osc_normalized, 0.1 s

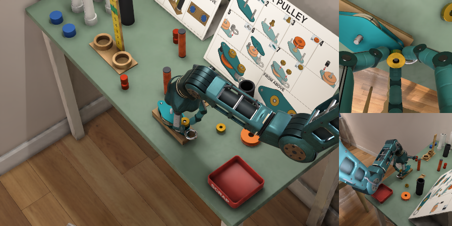R 544 80 67, 0 0 -100, -99 13 0, 21, tips 0 -19 151, 17 10 151, -16 9 151. Base. Camera -105 724 1316, 45 -41 -80, -70 -71 -3

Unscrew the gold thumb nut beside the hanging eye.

[0.001, 0.002, 0.000, -0.001, -0.003, 0.006, 0.91, 0.000, 0.000, 0.000, 0.000, 0.000, 0.000, 0.000, 0.000, 0.000, 0.000, 0.000, 0.000]
